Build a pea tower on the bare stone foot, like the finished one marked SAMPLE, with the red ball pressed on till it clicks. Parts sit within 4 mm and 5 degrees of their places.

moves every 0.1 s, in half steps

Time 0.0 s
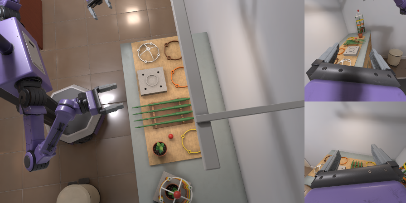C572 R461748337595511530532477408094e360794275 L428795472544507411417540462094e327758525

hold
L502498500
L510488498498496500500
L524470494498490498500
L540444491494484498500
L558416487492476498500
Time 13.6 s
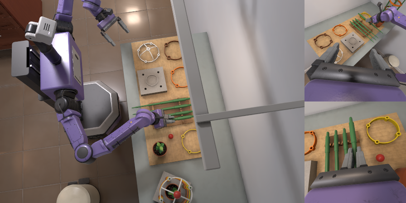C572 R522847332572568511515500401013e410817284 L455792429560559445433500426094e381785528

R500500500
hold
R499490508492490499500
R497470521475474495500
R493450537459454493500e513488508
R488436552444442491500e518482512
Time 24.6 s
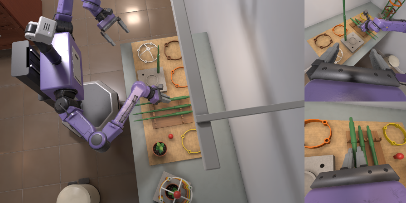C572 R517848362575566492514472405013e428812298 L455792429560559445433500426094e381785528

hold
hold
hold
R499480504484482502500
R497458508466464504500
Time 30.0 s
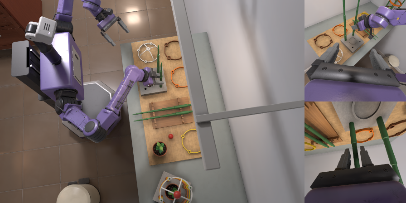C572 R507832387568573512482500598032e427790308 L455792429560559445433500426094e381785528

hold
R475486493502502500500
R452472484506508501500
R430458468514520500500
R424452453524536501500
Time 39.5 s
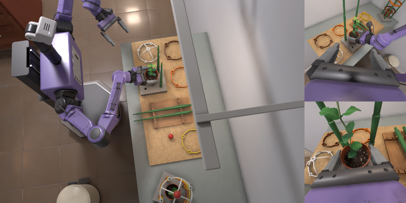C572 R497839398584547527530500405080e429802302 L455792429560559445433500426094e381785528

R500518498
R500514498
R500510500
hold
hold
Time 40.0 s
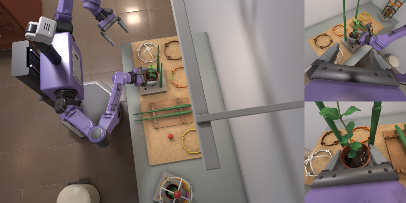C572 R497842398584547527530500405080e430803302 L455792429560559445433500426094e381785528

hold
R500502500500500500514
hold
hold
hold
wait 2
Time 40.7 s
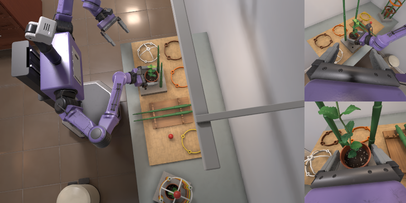C572 R497842398584547527530500405094e430803302 L455792429560559445433500426094e381785528

R473490491499500504500
R447478482495500511500
R422464471494500515500
R414456460490500519500
R424446441486502520500
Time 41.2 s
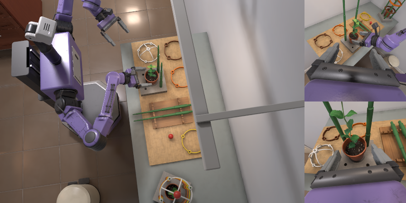C572 R486837393580554525530499405094e425801298 L455792429560559445433500426094e381785528

R444440420482504518500
R479444398478504517500
R511458382475506513500
R547488375475506511500
R575520376477508509460
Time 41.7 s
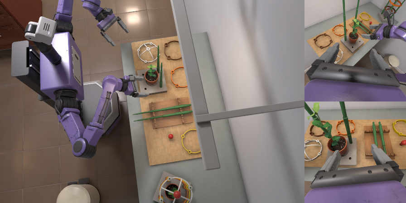C572 R485828373576564514528488405094e412802289 L455792429560559445433500426094e381785528

R595554389481510506460
R605578402482514504460
R601590421482516500467
R593592434482518500500
R573576453484516498500e537510520
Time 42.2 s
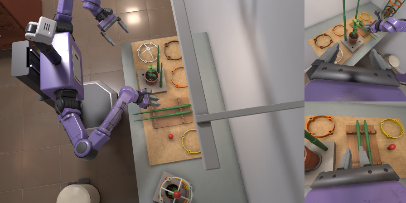C572 R502842357574567501521478405025e413807288 L455792429560559446433500426094e381785528

R555558469486512498500
R530534484492508497500
R515518492
hold
hold
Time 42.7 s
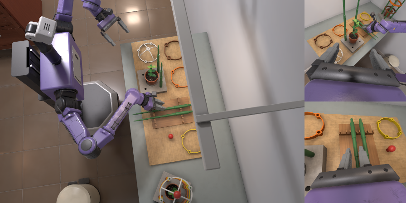C572 R509849353575566493515472405025e417808290 L455792429560559445433500426094e381785528

R500500500
hold
R502502502
R518516500
R536534498500500502500
R550546496
R552546498
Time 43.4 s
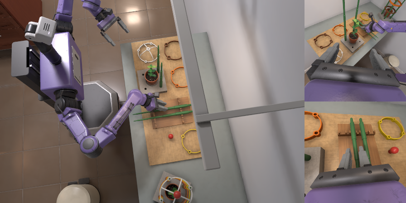C572 R512852352575566492515472405025e420808292 L455792429560559445433500426094e381785528

R540536497
R526524499
hold
hold
hold
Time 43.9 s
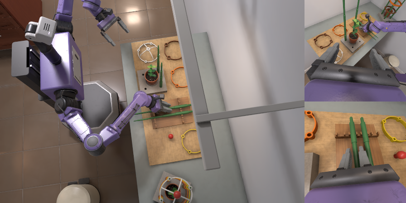C572 R519858352574566493515473405025e423809294 L455792429560559445433500426094e381785528

hold
R500500500500502500475
hold
hold
hold
R500484500
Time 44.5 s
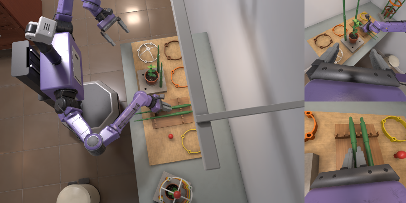C572 R519858352574566492514473405013e423809294 L455792429560559445433500426094e381785528

R500454500
R502434500
R500432500
R500448500
hold
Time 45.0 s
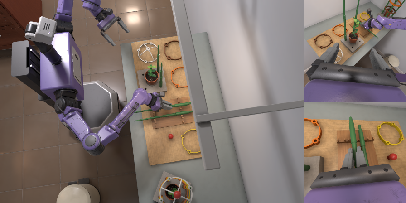C572 R519849352574566492514473405013e422806294 L455792429560559445433500426094e381785528

R500486500
hold
hold
hold
hold
R483476492482480502500
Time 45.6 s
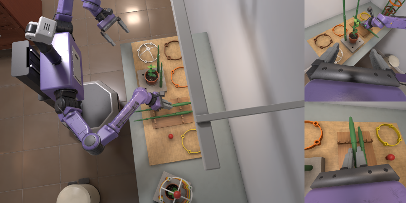C572 R519847352574566492514473405013e422805294 L455792429560559445433500426094e381785528

R466452484466462504500
R445426479448442504500
R431416478440432505500
R419410484436426506500
R412412491434426506500
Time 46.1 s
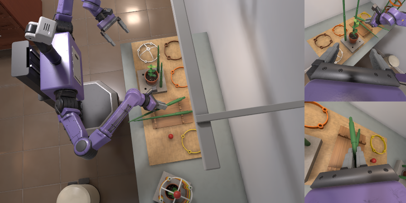C572 R511836349575567497541450423013e412804288 L455792429560559445433500426094e381785528

R404414504432424504500
R397418515432424502500
R393422529432422500500
R390430542434422500500
R392438556434422500500e484486498
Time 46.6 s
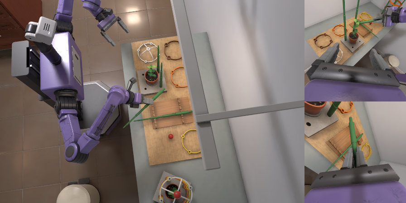C572 R490819351573568505568428487013e402804283 L455792429560559445433500426094e381785528

R394448570433422498500e495478505
R403460583435422496500e506466515
R413470593435422494500e515456522
R428482604437422494500e526448533
R445492612436420492500e536442544
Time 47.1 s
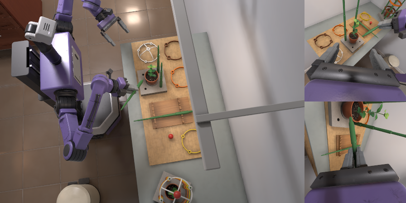C572 R473811365571569511558433546013e403797286 L455792429560559446433500426094e381784528

R466504615438420490500
R484514617438418490500
R504524616440418487500
R523530616440418487500
R542536612442420485500
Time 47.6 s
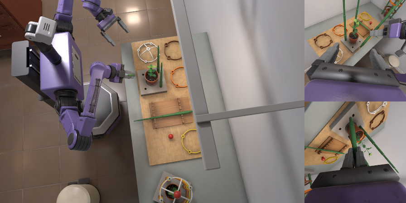C572 R469813389567571519511464593013e412786297 L455792429560559446433500426094e381784528

R556542606443422483500
R559544589452430484500
R555546572460442487500
R540538549472460489500
R524532529483476494500
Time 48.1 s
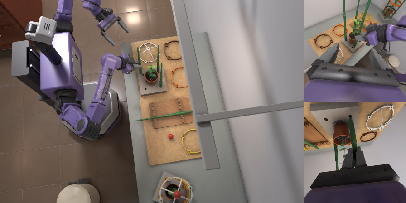C572 R479821405564573525467496594013e422782310 L455792429560559446433500426094e381784528

R512520515
R505510505498494498500
hold
hold
hold
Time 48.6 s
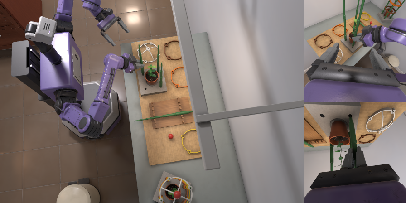C572 R480823407564572527462500592013e423782311 L455792429560559445433500426094e381784528

R500506500
R500512500
R500522498500502502500
R500528498
R498534498
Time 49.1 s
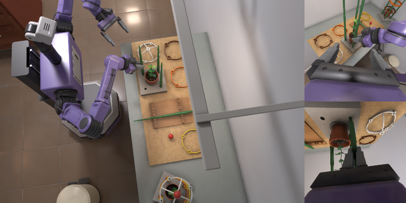C572 R480827407564573526462500593013e424783311 L455792429560559445433500426094e381784528

R498536500
R500532500
R500524500
R500514500
hold
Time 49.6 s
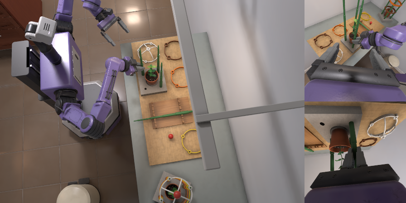C572 R480832407564573526462500593013e425784311 L455792429560559445433500426094e381784528

hold
hold
R500502500500500500519
hold
R500500500
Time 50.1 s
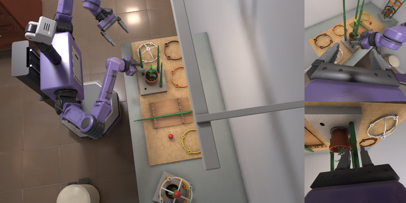C572 R480832407564573526462500593032e425784311 L455792429560559445433500426094e381784528

hold
hold
hold
hold
hold
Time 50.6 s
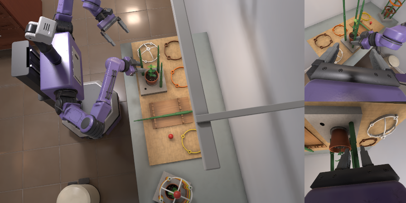C572 R480832407564573526462500593032e425784311 L455792429560559445433500426094e381784528

hold
hold
hold
hold
hold
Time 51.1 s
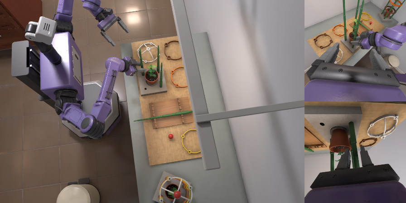C572 R480832407564573526462500593032e425784311 L455792429560559445433500426094e381784528

R476488489502502502500
R453476476506506501500
R435464462515518504500
R431460450523532507500
R442462443536550512500
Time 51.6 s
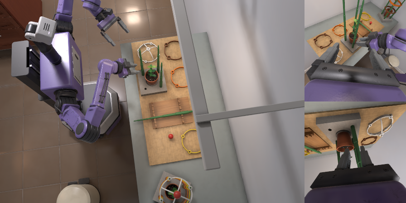C572 R471827401565572525472491596032e420784306 L455792429560559445433500426094e381784528

R458468437546564516500
R477476432553572518500
R491482431557576517493
R505490429559578517500
R517494429558578515500
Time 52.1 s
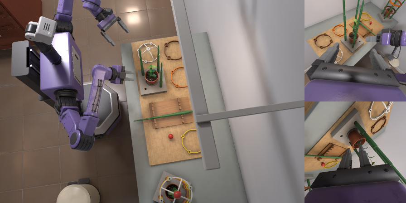C572 R468822388568571519520457588025e413788296 L455792429560559445433500426094e381785528

R530500430558578513500
R540506431558576513500
R548512430560576511500
R556518429562576508500
R560522430561576506500
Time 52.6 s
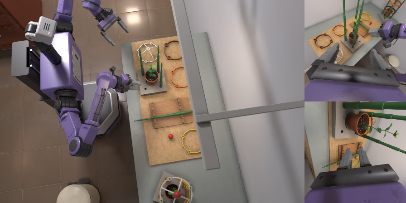C572 R476824374570570513560432543025e409796290 L455792429560559445433500426094e381784528

R564526432561576506500
R568532433561576505500
R572536435561576504500
R572542435563576502500
R574544434563576500500
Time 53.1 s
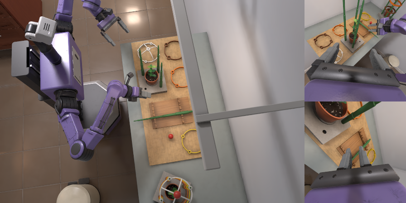C572 R490831361572569505568430479025e409804286 L455792429560559445433500426094e381784528

R573550437562576498500
R573554439562574496500
R571558441564574496500
R567562441564574494500
R560562446562570494500
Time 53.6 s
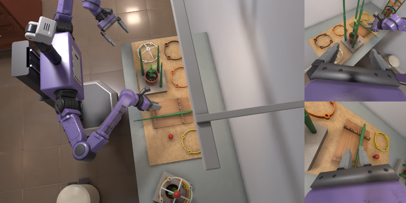C572 R504842349574567497542451424025e411810285 L455792429560559445433500426094e381784528

R552558451556564493500
R540546463543550493500
R529534472532536494500
R516520486518522496500
R507510493
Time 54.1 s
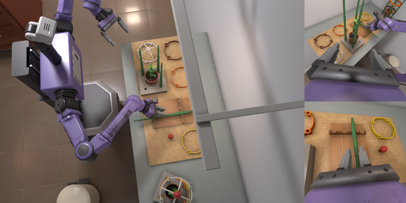C572 R510850343575566492515471405025e412813286 L455792429560559445433500426094e381784528

hold
hold
hold
R520516498500498500500
R538530497
R552544496
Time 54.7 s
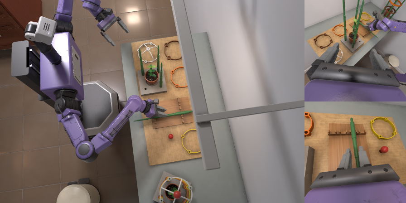C572 R513851343575566492515472405025e414813286 L455792429560559445433500426094e381784528

R552544496
R540536497
R526522497502500500500
R514512498
hold
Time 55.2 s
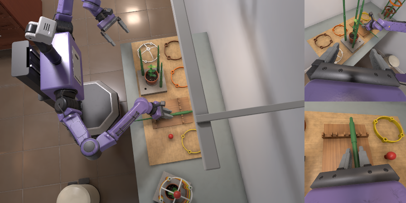C572 R520858342575566493515472405025e418813289 L455792429560559445433500426094e381784528

hold
hold
R498500500500500500475
hold
hold
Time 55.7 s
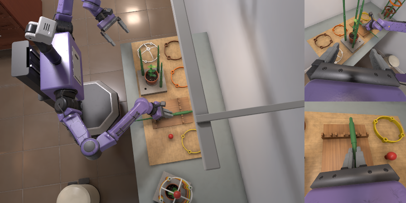C572 R520858342575566493515473405011e418813289 L455792429560559445433500426094e381784528

R500500500
R500496500
R500470500
R500444500
R500430500e496486500
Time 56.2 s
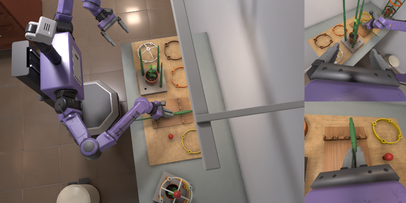C572 R520853342575566493515473405013e418812289 L455792429560559445433500426094e381784528

R500436502e498490500
R500458502
hold
hold
hold
hold
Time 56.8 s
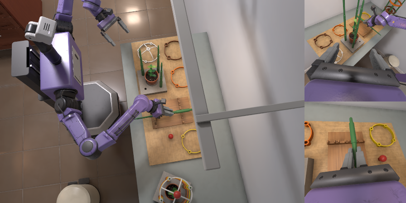C572 R520847342575566493515473405013e418811289 L455792429560559445433500426094e381784528

R492480501482482502500
R484460502464466504500
R474438505446448505500
R467430506438440506500
R461428507432436506500
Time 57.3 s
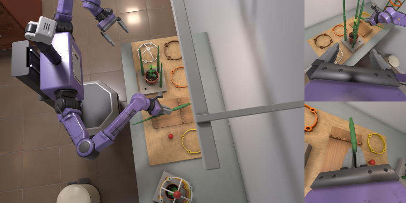C572 R517838343575566494539450423013e415809288 L455792429560559445433500426094e381784528

R457428507432434506500
R453432510430434507500
R449436514430432507500
R448442519432432506500
R446448521432432504500
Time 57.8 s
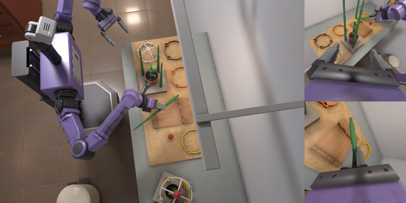C572 R507825345574567497565428476013e410804287 L455792429560559445433500426094e381784528

R445456527432430504500
R443462531432430504500
R444468539434430504500
R445474547434430504500
R448480555436428502500
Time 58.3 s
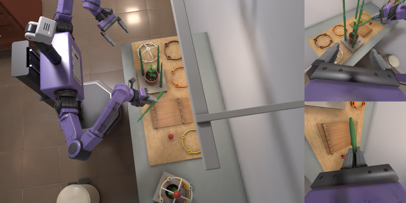C572 R497818352573569501563433540013e407801286 L455792429560559445433500426094e381784528

R453486560436428502500
R456494568436426502500
R461498571437426500500
R463504579437426500500
R468506583439426497500e520466532
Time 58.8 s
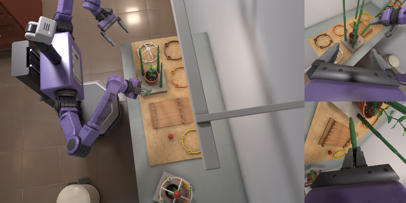C572 R488817366570571507530461587013e408794290 L455792429560559446433500426094e381784528

R472510586439426497500
R475514588443428497500
R480518579449436496500
R484522566459448497500
R490524546471464498500
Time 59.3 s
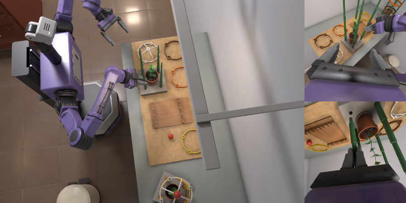C572 R484820380568572511491493599013e413787297 L455792429560559445433500426094e381785528

R495522527484478500500
hold
R500508504498496500500
hold
hold
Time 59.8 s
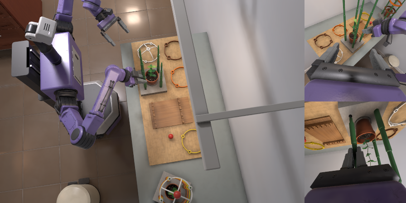C572 R484823383567573512481500598013e414786299 L455792429560559445433500426094e381785528

hold
R498504500
R498508498
R498514498
R500516498
R500522498
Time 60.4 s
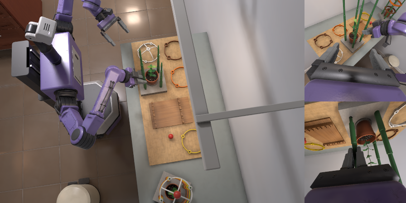C572 R484825383567573512482500598013e414787299 L455792429560559445433500426094e381785528

R500526500
R498532500
R498532500
R500526500
R500520500
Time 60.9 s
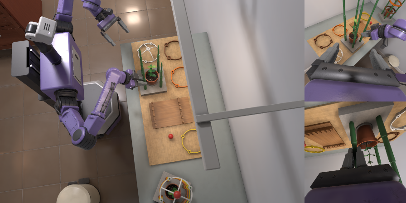C572 R484831383567573512482500598013e415788298 L455792429560559445433500426094e381785528

hold
hold
hold
hold
R500500500500500500519
hold
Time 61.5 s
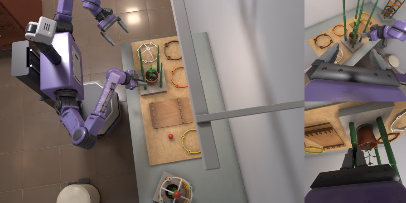C572 R484832383567573512482500598027e415788298 L455792429560559445433500426094e381785528

hold
R500500500
hold
hold
hold
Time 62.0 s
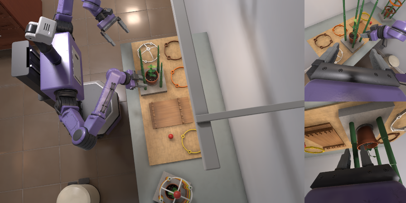C572 R484832383567573512482500598032e415788298 L455792429560559445433500426094e381785528

R475488495504502500500 L534524514500500500460
R451474492508506501500 L570550530500500500460
R434460488520516502500 L606578543500498500460
R432454486531528506500 L623592551498498500478
R438452488548542510500 L632598556498498498500
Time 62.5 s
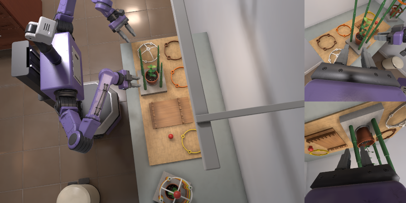C572 R474826381568572514490489599032e411789295 L470803435560559445433499426039e385789529

R444450489560552513528 L636602558498498498500
R450450490568558514500 L638604557
R454450490572562515500 L638604557500496498500
R458452489575562517500 L638604557
R462452489575562519500 L638602557500496496500
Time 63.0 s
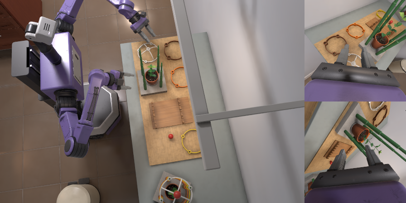C572 R465816379568570521530448580060e405793289 L497823446561558446434499425039e396797528

R464452488575560521500 L638602557
R464454488575560523500 L638602557
R466454488575560523500 L638602557498496498500
R470456486576560525500 L638602555
R472456485574560525500e494530485 L630596554498496498500
